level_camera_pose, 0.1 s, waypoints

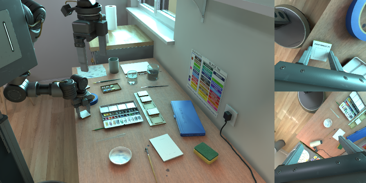R -130 259 599, 0 100 0, 30 0 95, 110. L -313 768 991, 0 100 0, 78 0 62, 51. Base. Camera 786, 0 53 85, 100 0 0
R468565400500600500530500595110 L422692498500600500578500562051 B500500500

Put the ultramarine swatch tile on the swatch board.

L422691498500600500578500562041 B501500500
